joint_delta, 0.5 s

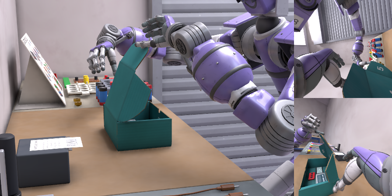R joints 102 56 -53 82 130 -65 -31, 571 -178 990, -10 59 -80, 59 68 43, 90, tips 15 -6 125, 21 100 125, 4 99 125, -13 99 122. L joints 84 43 -30 122 108 -38 -84, 496 2 1108, 69 -69 -22, 56 70 -44, 48, tips 12 -16 124, 21 -79 126, 4 -79 126, -12 -80 122. Torso joints 311. Base. Camera 767 1182 1197, -22 -95 -21, -97 23 -1

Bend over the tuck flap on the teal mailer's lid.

R474518498596478564550499t500500500r500500500 L439543474526503522641504t507504500i500500500m500500500 B500500500
